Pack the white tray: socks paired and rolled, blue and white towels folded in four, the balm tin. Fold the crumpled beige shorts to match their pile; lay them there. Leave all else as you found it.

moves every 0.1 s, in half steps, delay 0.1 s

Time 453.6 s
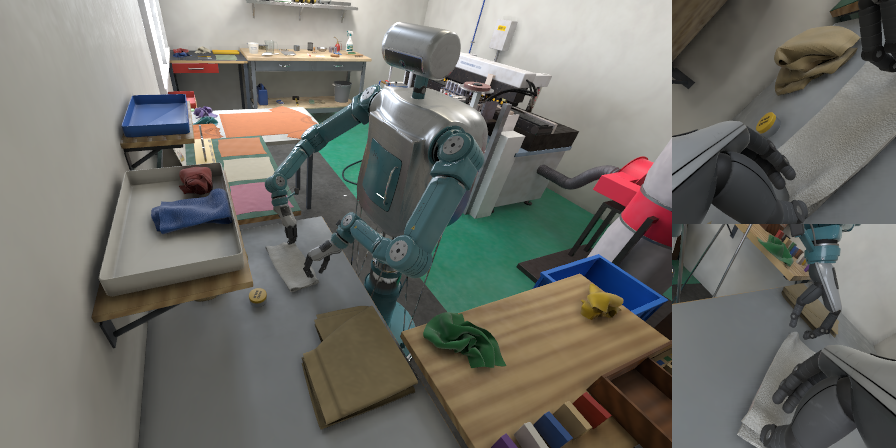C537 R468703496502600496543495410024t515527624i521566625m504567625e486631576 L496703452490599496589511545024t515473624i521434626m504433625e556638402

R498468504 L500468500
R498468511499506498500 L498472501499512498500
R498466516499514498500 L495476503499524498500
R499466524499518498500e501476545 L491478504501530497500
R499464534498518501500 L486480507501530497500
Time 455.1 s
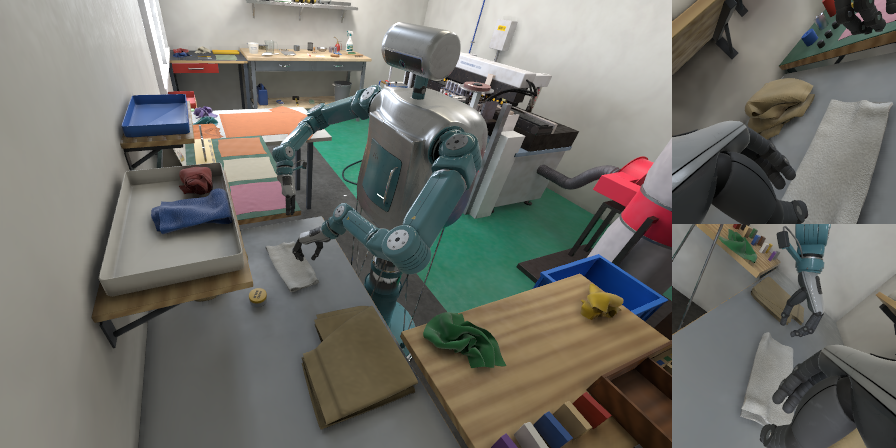C537 R466683514501600493519493402024t515527624i521566625m504567625e490617601 L488691455493600500600507501025t515473624i521433626m504433625e550624393

R500500500 L478510517500526500500t500514500i500486500m500487500
L473514520499532498500t500515500i500486500m500486500
L473514520499532498500m500490500
L476512521500532500500
L477514520502532499500i500498500
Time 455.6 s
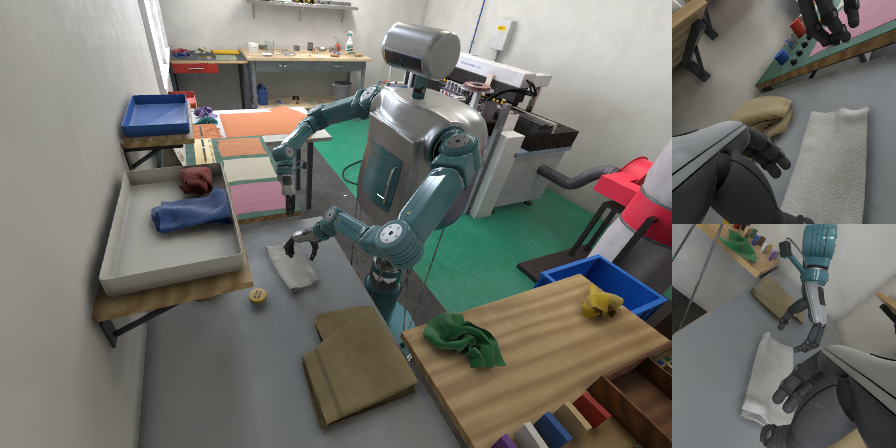C537 R466683514501600493519493402024t515527624i521566625m504567625e490617601 L482694460494600501596506474059t515490624i521417626m504416625e544621395

L479514519502532499500
L479514516499532498500e467474515
L479514516500532500500e462470518
L481514515500532500500e461470521
L484514513499532498500
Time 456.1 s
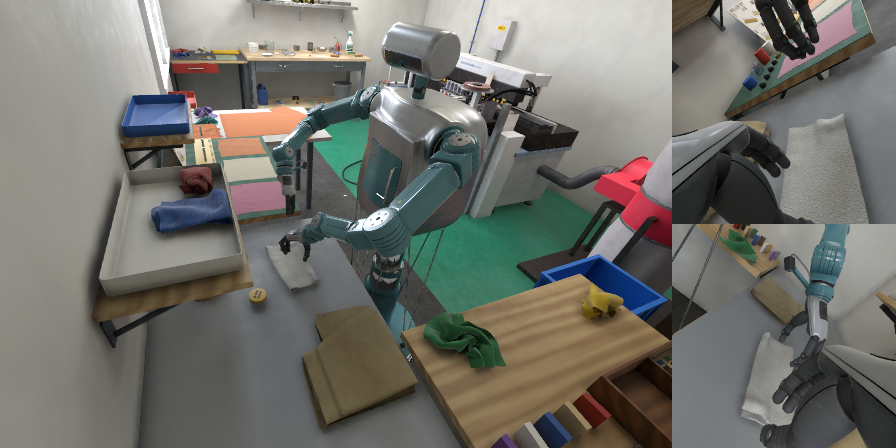C537 R466683514501600493519493402024t515527624i521566625m504567625e490617601 L476698465495600502584505447060t515491624i521416626m504416625e535615399

L484514513499532498500
L486514512502532499500
L489516509502532499500
L490516507500532500500
L489514505498530501500
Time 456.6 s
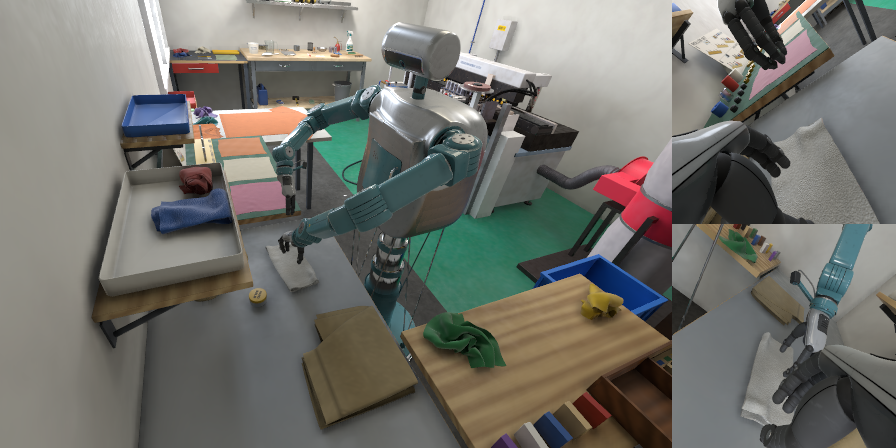C537 R466683514501600493519493402024t515527624i521566625m504567625e490617601 L473702468497600504565505424060t515491624i521416626m504416625e523603411

L491510504500530500500e468476557
L497512502499528498500e485500536
L503516501498520497500e496514519
L503518501
L501516502
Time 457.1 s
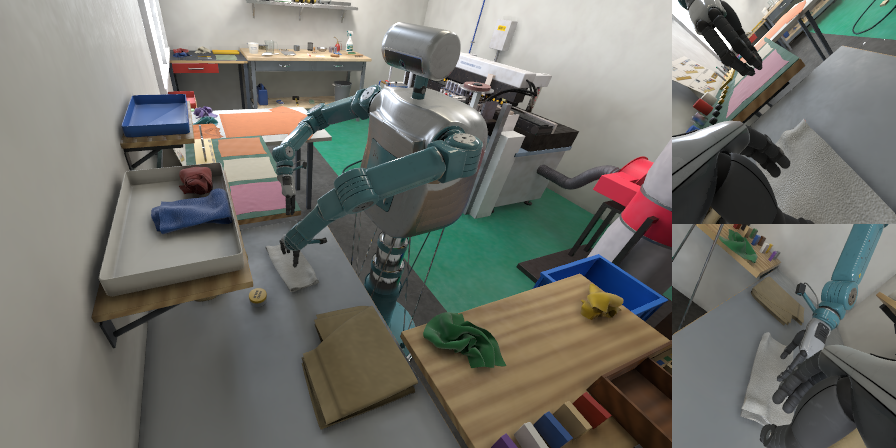C537 R466683514501600493519493402024t515527624i521566625m504567625e490617601 L472706468498600504548504412060t515491624i521416626m504416625e519603420

L500516500500500500500
L500518500
L500518500
L500518500e507522500
L500518500e509524499
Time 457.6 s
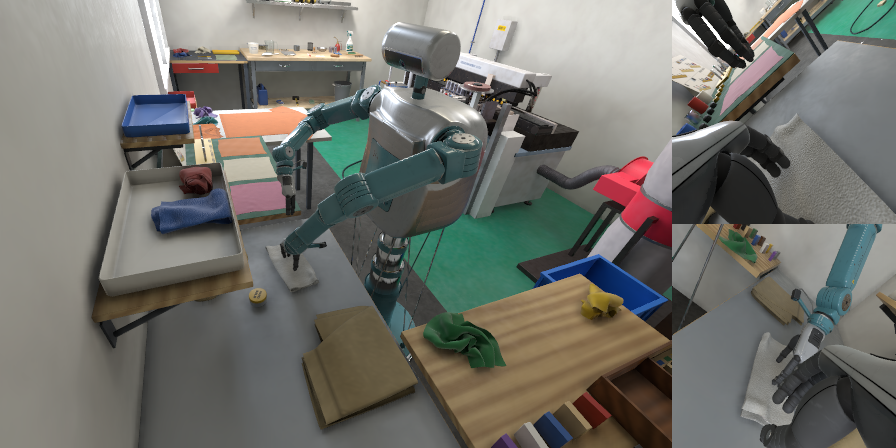C537 R466683514501600493519493402024t515527624i521566625m504567625e490617601 L472710468498600504548504412060t515491624i521416626m504416625e520607421

L500514500
hold
Lt501499500
hold
Lt501498501m500501500
Lt500494500i500504500m500505500
hold
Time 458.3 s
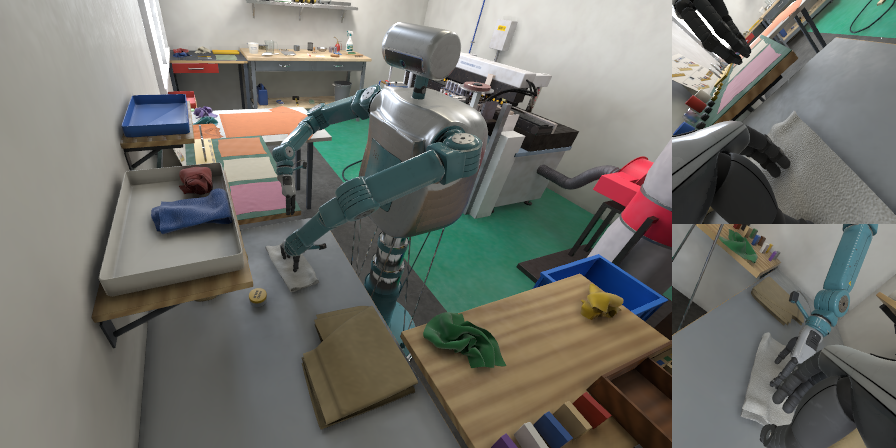C537 R466683514501600493519493402024t515527624i521566625m504567625e490617601 L472711468498600503548504412060t515491624i521416626m504416625e520609422

Lt500495500i500505500m500505500
L502506499503500501500t500495500i500505500m500505500
Li500505500m500505500
Lt501495500i500505500m500505500e509516489
L500508500503500501500t501495500i500506500m500505500
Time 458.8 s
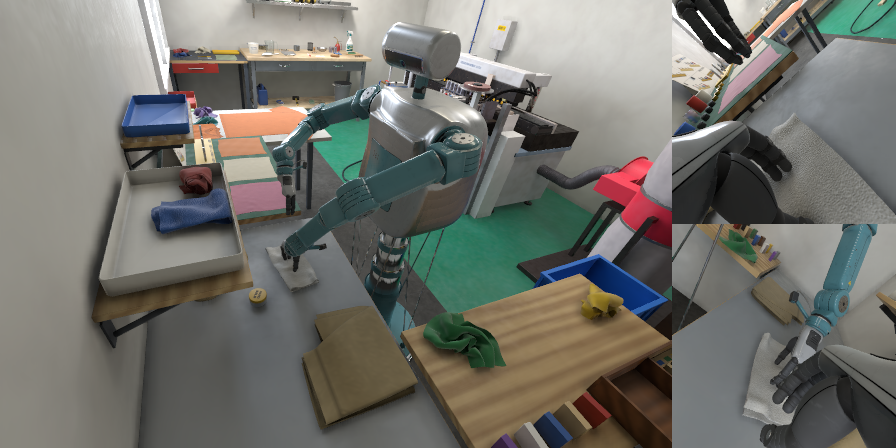C537 R466683514501600493519493402024t515527624i521566625m504567625e490617601 L472711468498600504548504413052t514489624i521422626m504423625e520609421

L500508500504500502500i500506500m500505500
Lt500494500i500506500m500505500
L502508499i500506500m500505500
L502508499503500501500t500499500i500507500m500505500
L502508499504500502500i500507499m500505500
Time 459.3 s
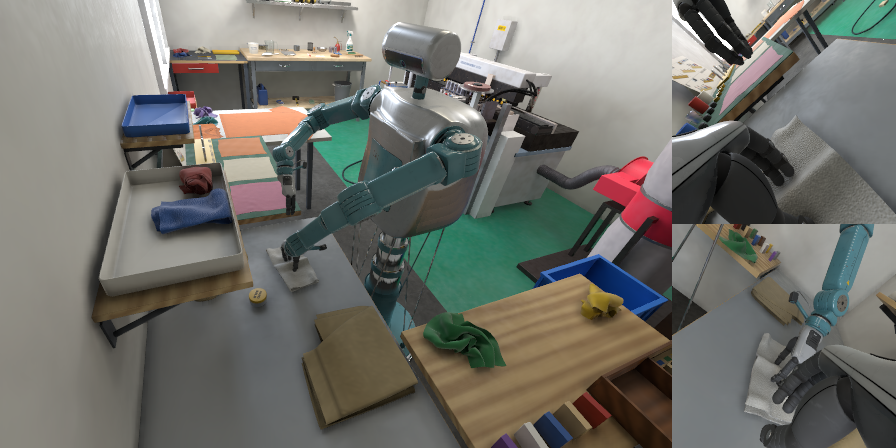C537 R466683514501600493519493402024t515527624i521566625m504567625e490617601 L472711468497600505548505413043t515488624i521431626m504430625e522611419

Li500507499m500505500
L502508499504500502500i500506500m500505500
L502508499507500503500i500505500m500505500
Li500505500m500505500
L502510499507502503500i500506500m500506500
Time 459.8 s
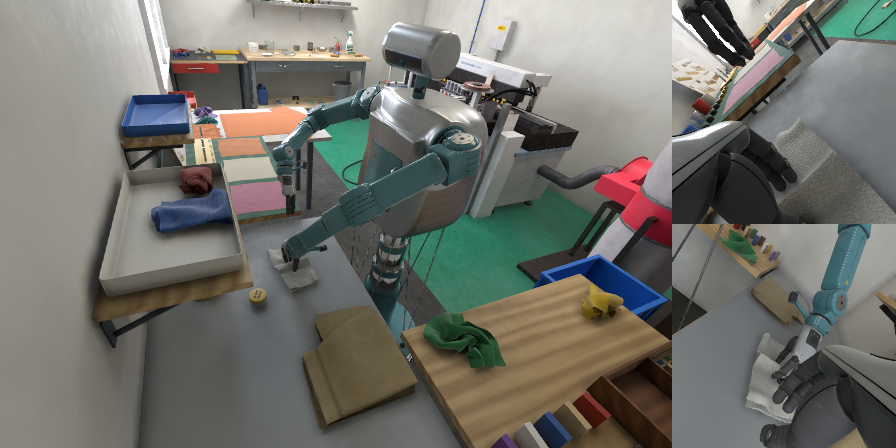C537 R466683514501600493519493402024t515527624i521566625m504567625e490617601 L472711468496600507548509413036t515489624i521439626m504437626e523612417

L502510499507502503500i500506500m500506500
L503510498507500503500i500507499m500506499
Li500507499m500506499
L502512499504500502500i500506499m500506499
Li500505499m500505500
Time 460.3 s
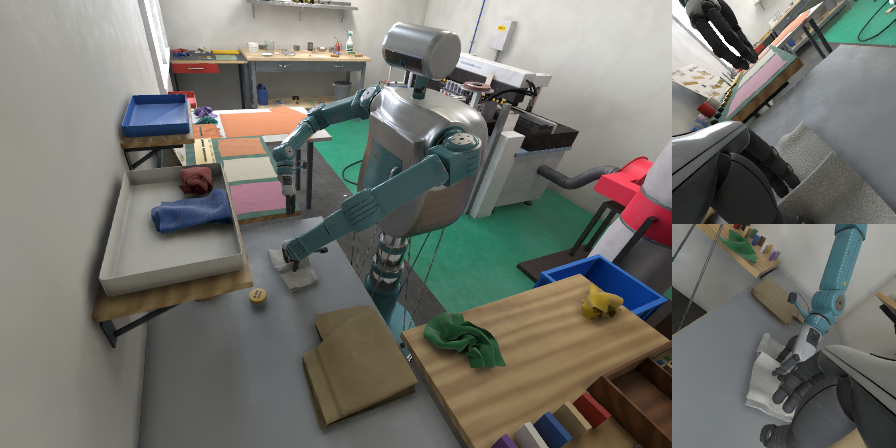C537 R466683514501600493519493402024t515527624i521566625m504567625e490617601 L472711468494599510548512413027t515489624i521448625m504446625e524613416

Li500505499m500505500
Lm500505500
Lt500487500i499503499m500502499
Lt501474496i498510495m501505496
Lt503462491i497518491m501509494
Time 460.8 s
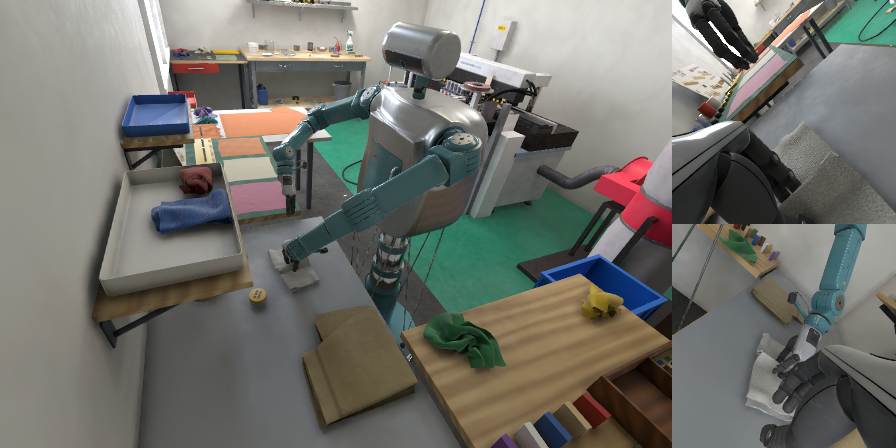C537 R466683514501600493519493402024t515527624i521566625m504567625e490617601 L472711468494599510548512413017t515485624i521454624m504452625e524613416

Lt503466490i498517491m501510495
Li498516491
Lt503469490m500508497
Lt504467489
hold
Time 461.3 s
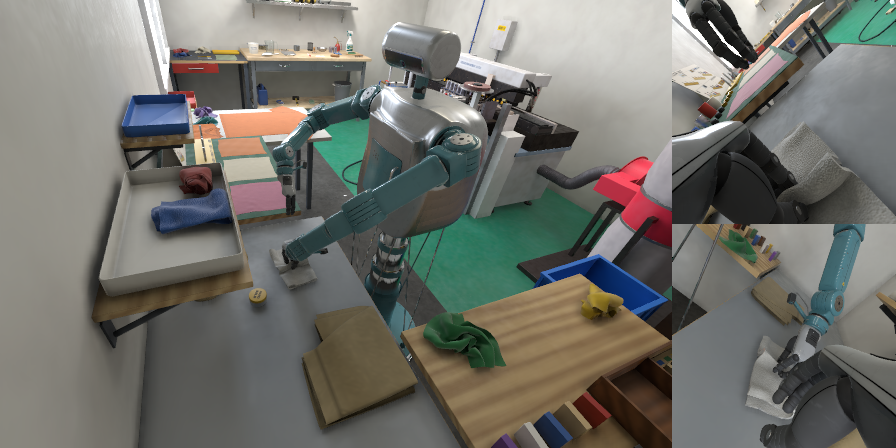C537 R466683514501600493519493402024t515527624i521566625m504567625e490617601 L472711468494599511548512413003t515474623i521457623m504457623e525614416

Li497517490
L502506503t503468488m500508495
L503500501500500500500
L503494501498500497500
L503488501495500496500t503468488
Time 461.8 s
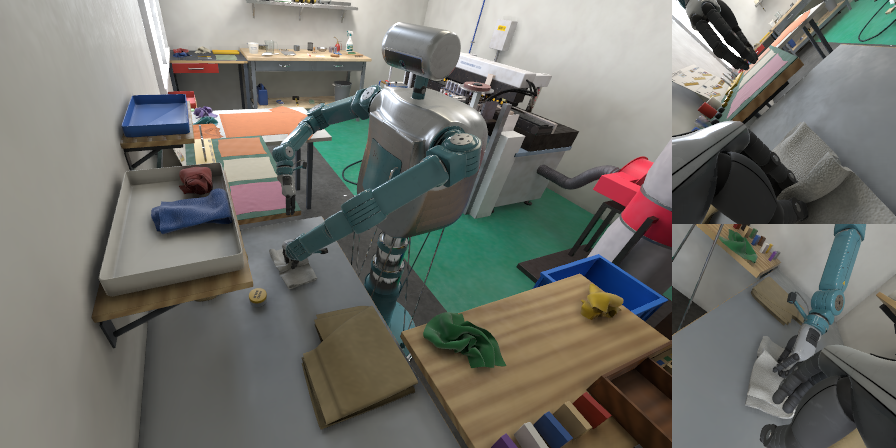C537 R466683514501600493519493402024t515527624i521566625m504567625e490617601 L472711468495599510548511413002t515473624i521456623m504456624e524613415

L500482500
L501480497496500498500
L499480496
L499478498t503467488
L502478499497500499500
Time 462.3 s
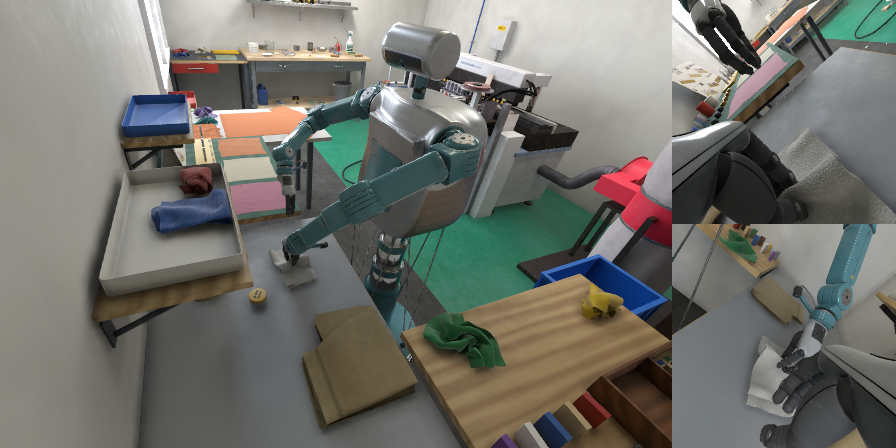C537 R466683514501600493519493402024t515527624i521566625m504567625e490617601 L472706467496600507548508413002t515473624i521456624m504456624e522606415

L502476499
L500476500499500498500
L497474499499500498500
L500476500
L501486502499502498500
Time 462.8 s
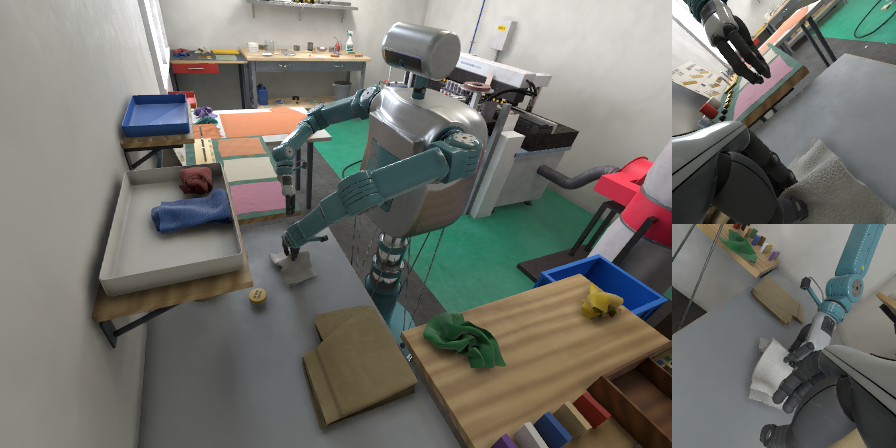C537 R466683514501600493519493402024t515527624i521566625m504567625e490617601 L472699467497600505548506413002t515473624i521455624m504456624e520599414

L500496500
hold
hold
hold
R499496503500502500500 L500480500500494500500
R499490506500506500500 L501460497500490500500
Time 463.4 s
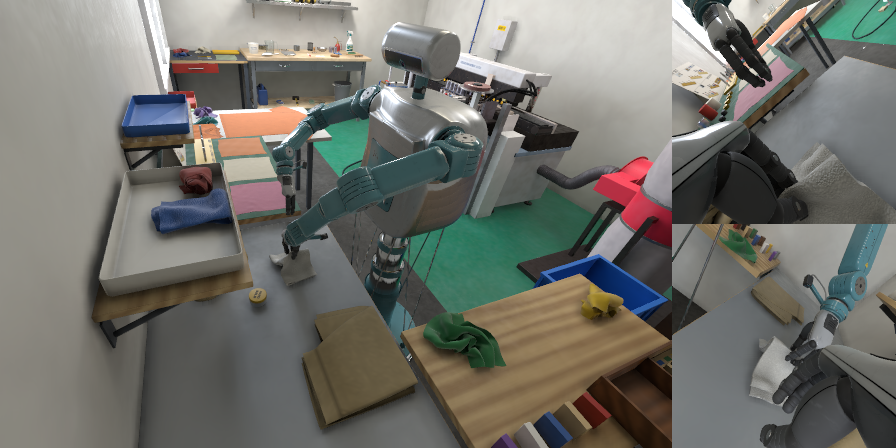C537 R466683514501600493519493402024t515527624i521566625m504567625e490617601 L472698467498600505548506413002t515473624i521455624m504456624e520597414

R500486507498510501500 L499448496501488502500
R502484506497510499500 L502448496501490502500
R500482507499510498500 L502446496500490500500
R498480508499512498500 L501446494502490499500
R498480508498514501500 L500444493502490499500
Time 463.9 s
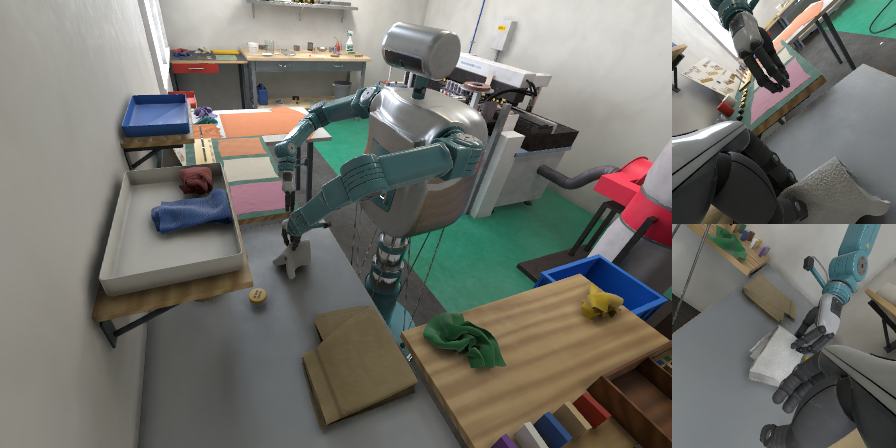C537 R466679516501600492510492401024t515527624i521566625m504567625e492614605 L473684466496600505557506418002t515473624i521455624m504456624e521584409

R499480510498514501500 L499442491501488502500
R499478510497514499500 L499440488502484503500
R498478508497514499500 L502438484505480504500
R498480508500512500500 L502434477506478506500
R500480507500512500500 L503432472504478507500e534452468
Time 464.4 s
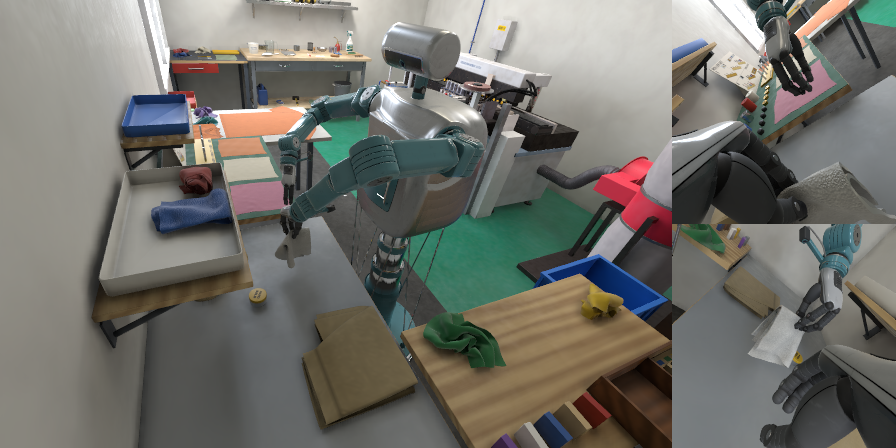C537 R466673518499600490497490401024t515527624i521566625m504567625e494610610 L473668463493599507568510427002t514472624i521455624m504456624e527572402

R498480508498512501500 L502430467503478505500
R498484508498510501500 L503428465503478505500
R499486506499508498500 L502428460506478506500
R501488504499508498500 L502428456506478506500
L501428454504476507500
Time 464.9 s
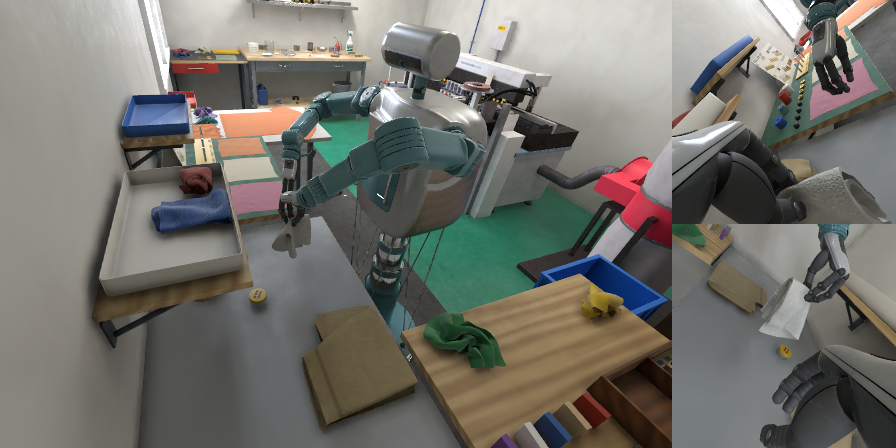C537 R465669520499599490488490401024t515527624i521566625m504567625e496606613 L473649453485598509581517444002t514472624i521455624m504455624e539558394

L500428457504476507500
L501430458504478507500
L500432460503478505500
L500432460504478507500
L499432462504480509500
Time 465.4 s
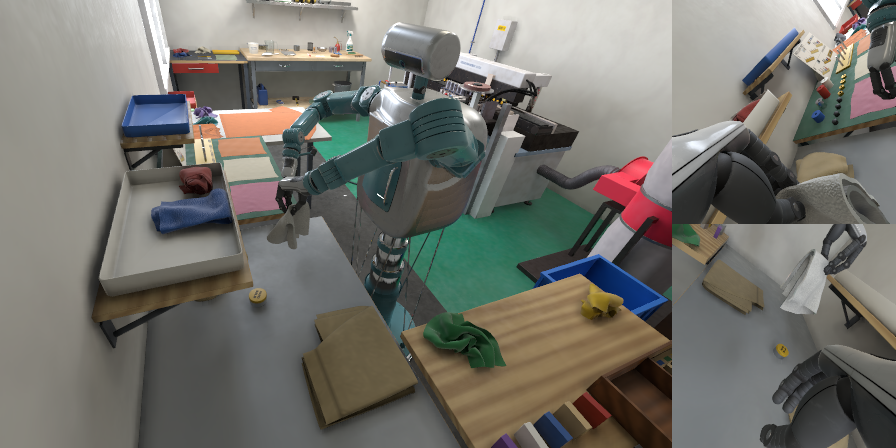C537 R465668520499599489486489402024t515527624i521566625m504567625e496606613 L473630442477597509589525463002t513472624i521455624m504455624e553547390

L499430462502480511500e550474489
L498428461501478512500e552482485
L500428460501478512500e552488485
R500500500 L500430460501480509500e549494484
L497432459501480509500e544502483
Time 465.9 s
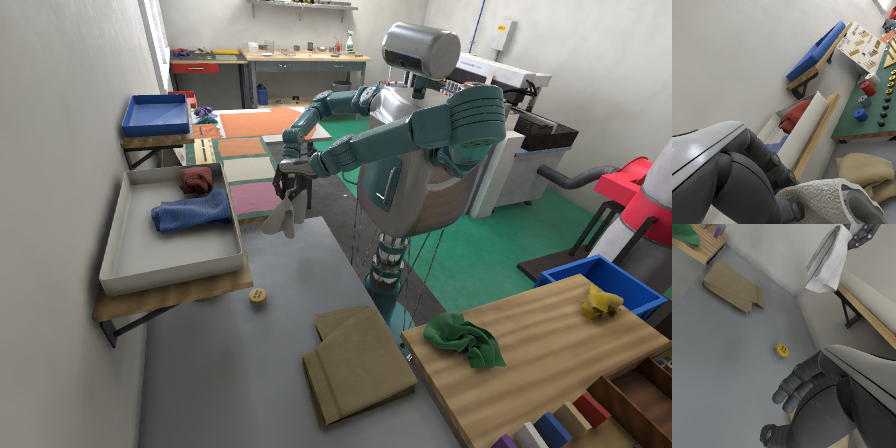C537 R465668520499599489486489402024t515527624i521566625m504567625e496606613 L472611431466594506592535481002t512471624i521455624m504455625e566542386

L495436460501478512500e537512480
L493440461501478512500e529520478
L491444461502480511500e522524478
L488452460502480511500e514526481
L485460459501478512500e506526484
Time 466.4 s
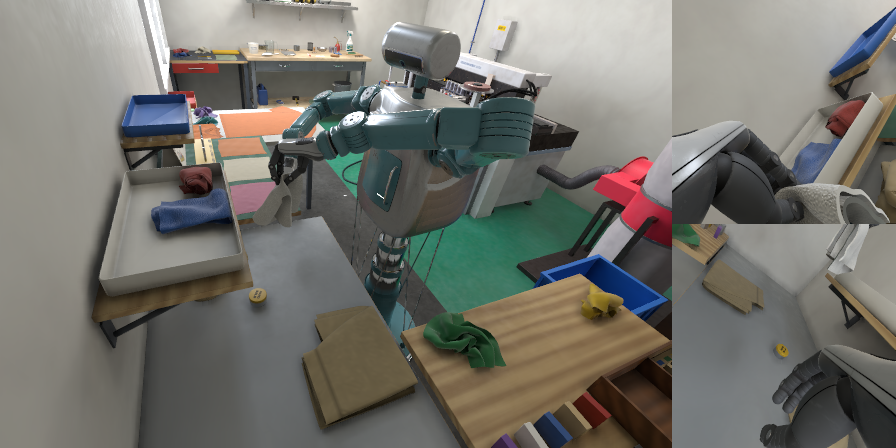C537 R465668520499599489486489402024t515527624i521566625m504567625e496606613 L470595420457590500590543499001t511471623i521455624m504454625e574547381

L478466459500480514500e498526487
L470470458498484516500
L459474453497484517500
L449474452497484517500
L442478452497486517500
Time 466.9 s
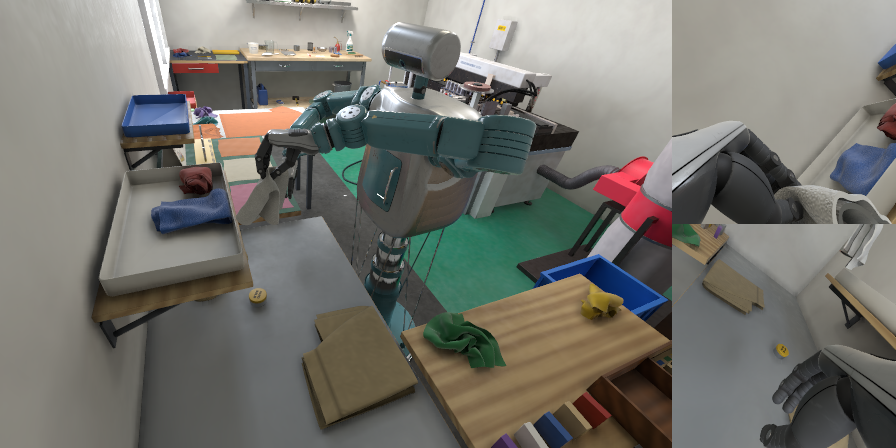C537 R465668520499599489486489402024t515527624i521566625m504567625e496606613 L462586408446584491583555513001t511471623i521455624m504454625e571552379

L439482454497486517500e461510507
L439488459498484518500e456510510
L441492465498484518500
L444498470497490514500
L447502470495494511500
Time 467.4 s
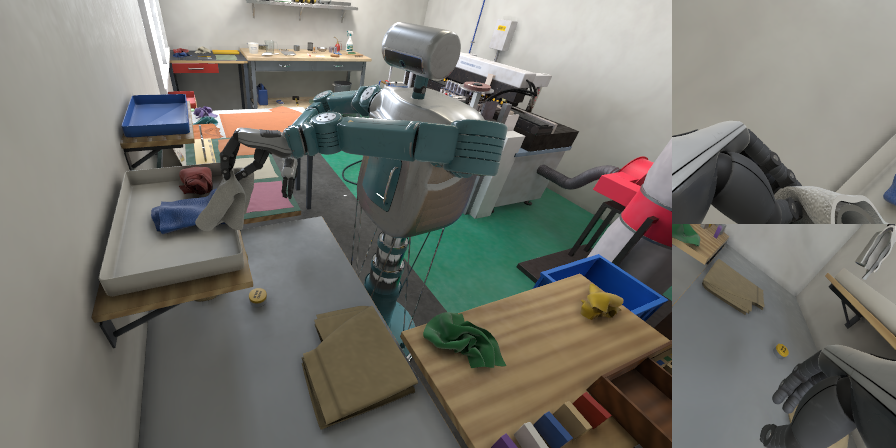C537 R465668520499599490486489402024t515527624i521566625m504567625e496606613 L446582397436575481572566522001t510470623i521455624m504454625e560555382

L449504474497498509500
L450506475498498508500e463516513
L450510475498498508500e461518514
L450512478497498509500e461524514
L451514480497498509500
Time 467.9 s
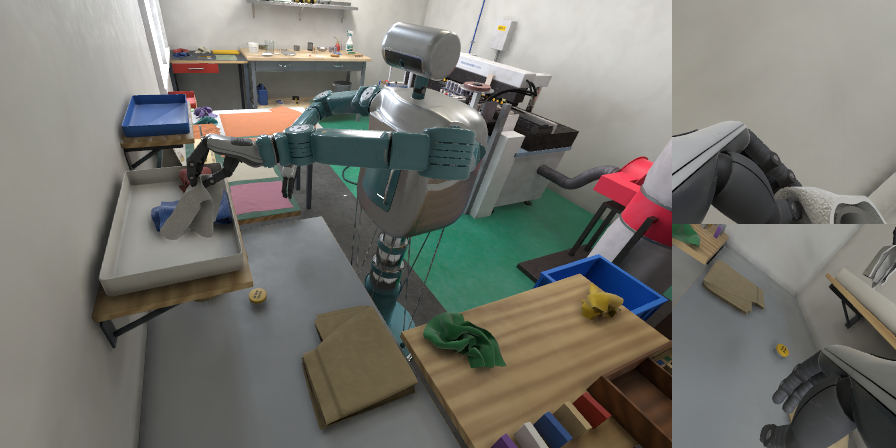C537 R465668520498599490486489402024t515527624i521566625m504567625e496606613 L432584389432570478566572522001t510470623i521455624m504454625e549560385

L452516479497496509500
L452520479498496508500
L453524483498498508500
L454530485496498508500
L458530487496498508500
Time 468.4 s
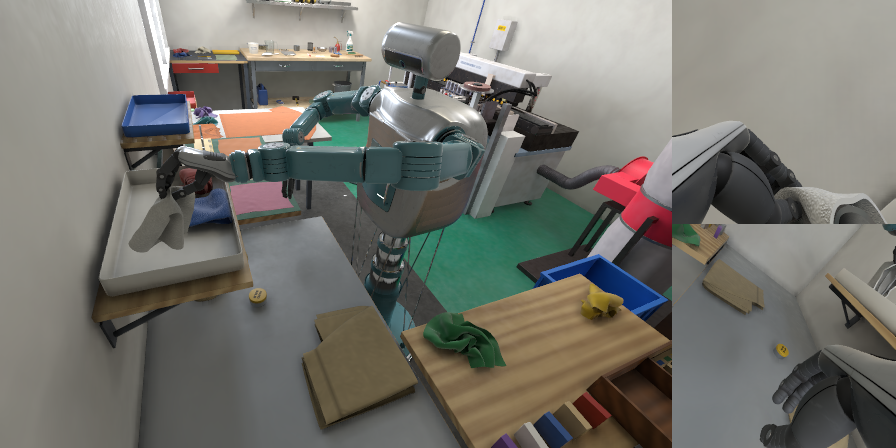C537 R465668520499599490486489402024t515527624i521566625m504567625e496606613 L419589384428564474560577522001t510470623i521455624m504453625e538570390

L475520490
hold
hold
hold
hold
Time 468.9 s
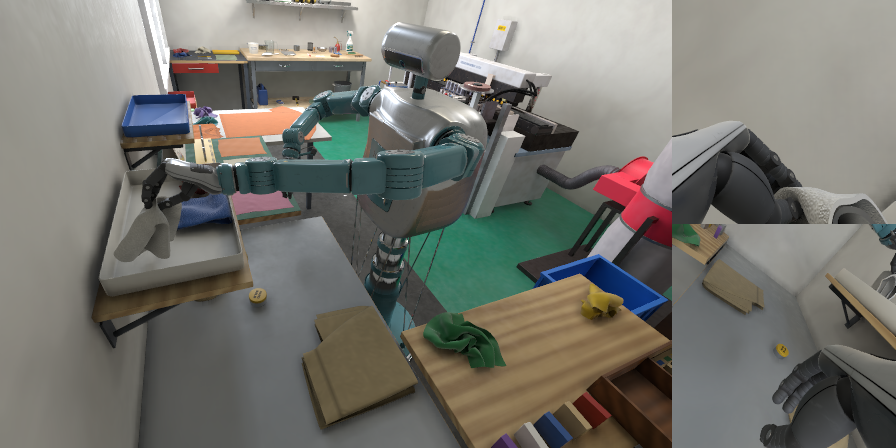C537 R465668520498599489486489402024t515527624i521566625m504567625e496606613 L414592382426562473558579521001t510470623i521455624m504453625e536574392

L498500501
hold
R500500500
hold
hold
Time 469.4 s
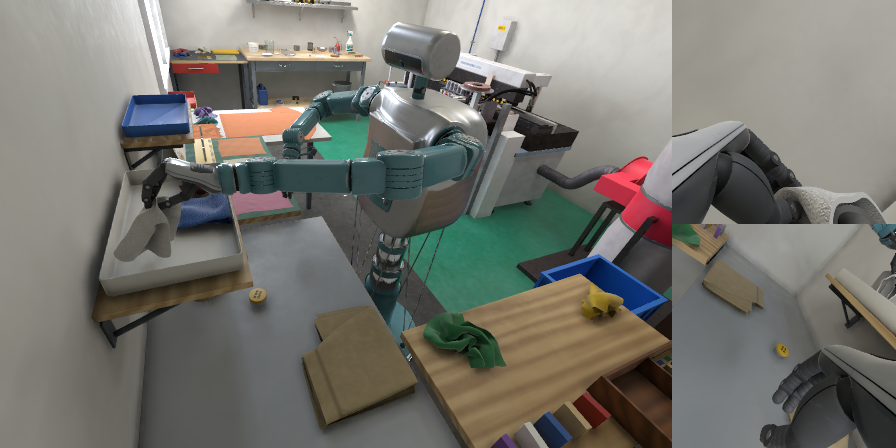C537 R465668520499599489486489402024t515527624i521566625m504567625e496606613 L414592383426562473558579521001t510470623i521455624m504453625e535574392

hold
hold
hold
hold
hold
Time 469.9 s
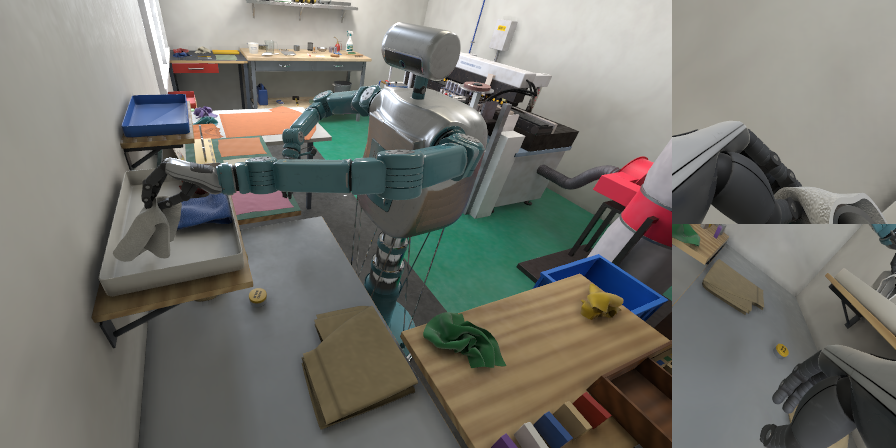C537 R465668520499599489486489402024t515527624i521566625m504567625e496606613 L414592383426562473558579521001t510470623i521455624m504453625e535574392

hold
hold
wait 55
L481506493501500504500e484510515
L464512485499500506500
L461518488497500507500
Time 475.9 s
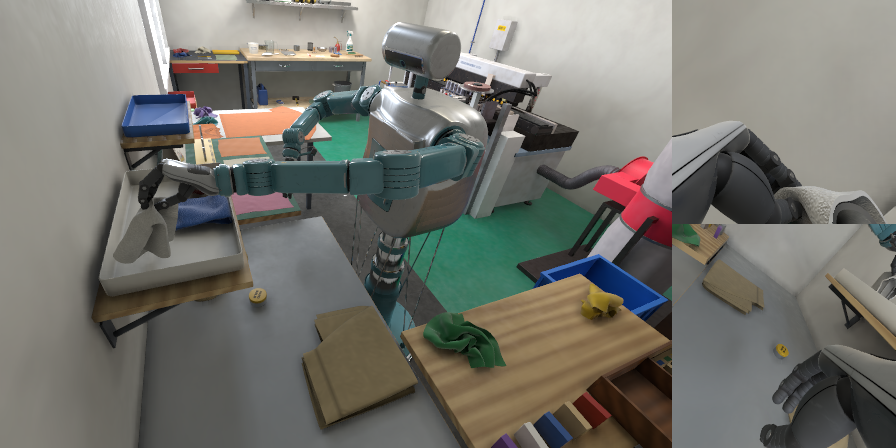C537 R465668520498599489486489402024t515527624i521566625m504567625e496606613 L410593381425560473557580521001t510470623i521455624m504453625e532576395

L466520489497500507500
L476520492497500507500
L482520495499498506500
L488522496499498506500
L493524497499500506500
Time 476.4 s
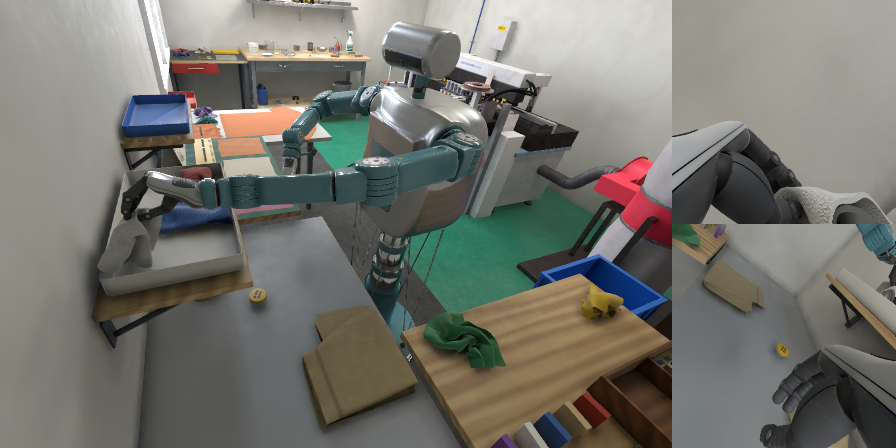C537 R465668520499599489486489402024t515527624i521566625m504567625e496606613 L404598379422556471552583519001t510470623i521455624m503453626e526585402

L503524501500500500500
L511522505503498493500
L519522507503498491500
L525526510504498488500
L528526510504498488500
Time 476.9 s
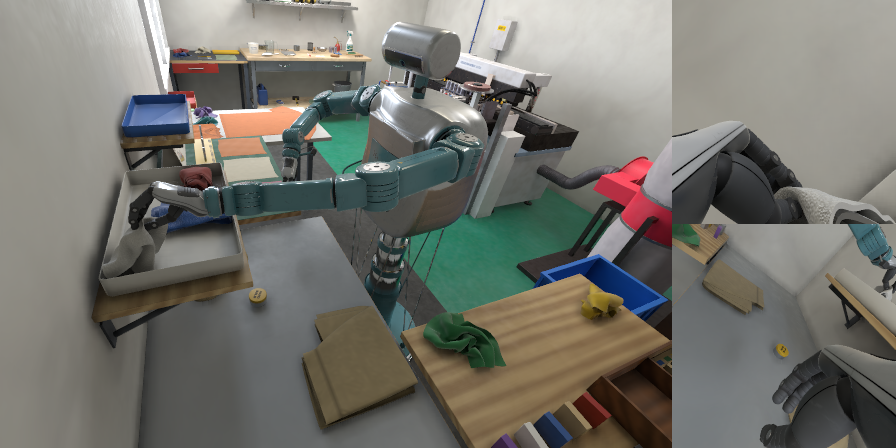C537 R465668520499599489486489402024t515527624i521566625m504567625e496606613 L407605380426561472557579522001t510470623i521455624m503453626e528586398

L527524511506500487500e521476477
L525522510506500487500
L523520509506498484500
L522518507506498484500
L520518508506500484500
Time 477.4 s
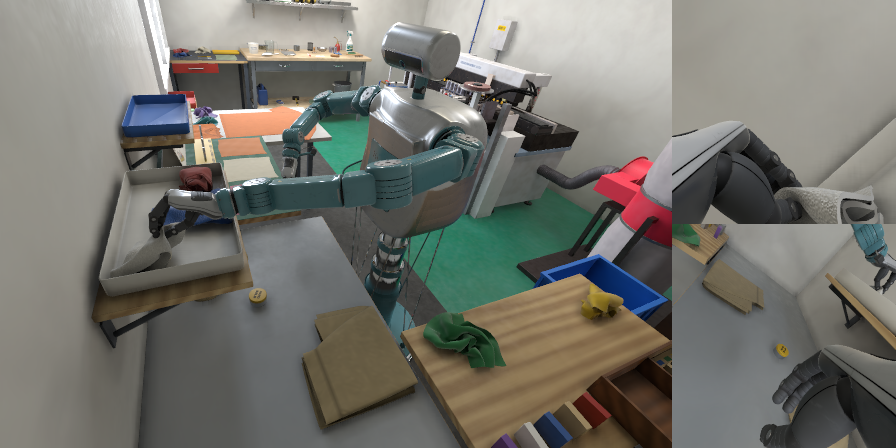C537 R465668520499599489486489402024t515527624i521566625m504567625e496606613 L414611383434571474566570526001t510470623i521455624m504453625e533580394

L520516508506498484500
L520514508506498484500
L518512509506500484500
L517512508504500485500
L511506505503498491500
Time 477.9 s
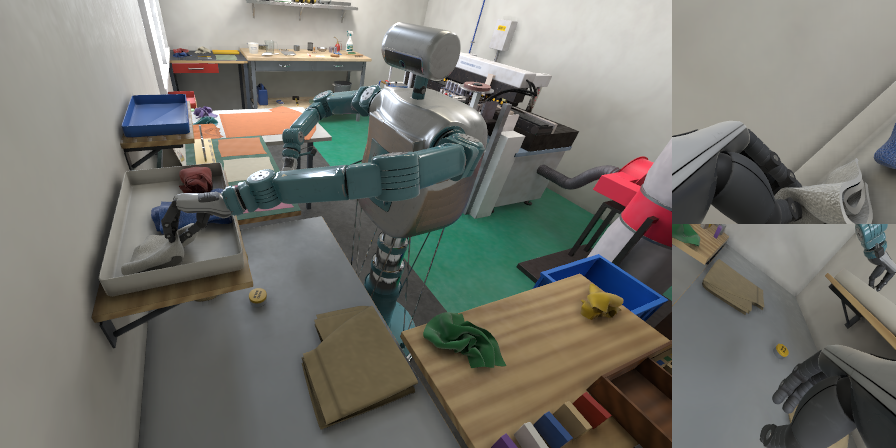C537 R465668520499599489486489402024t515527624i521566625m504567625e496606613 L419616385445581478575559530001t510470623i521456624m504453625e534575393

hold
L500500500502500499500
hold
hold
hold
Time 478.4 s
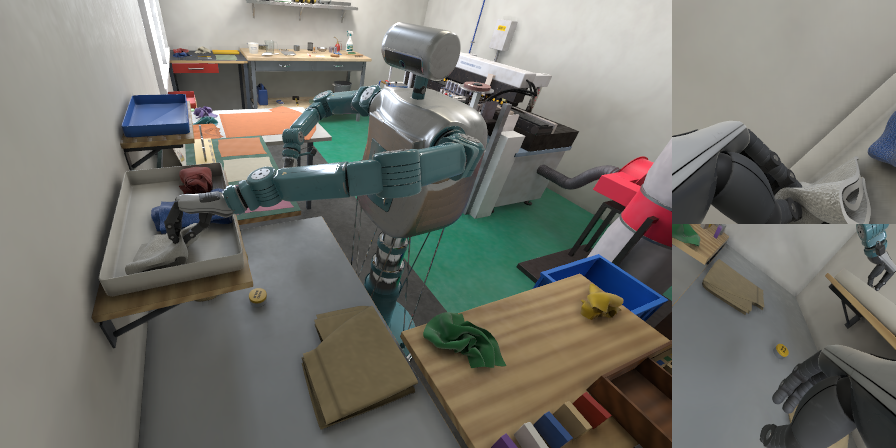C537 R465668520499599489486489402024t515527624i521566625m504567625e496606613 L420616385447582478576558531001t510470623i521456624m504453625e535574393

L504506502501500494500
L507512503503500491500
L508516504504500488500
L511518505506500487500e496484508
L511520505506500487500e496486508
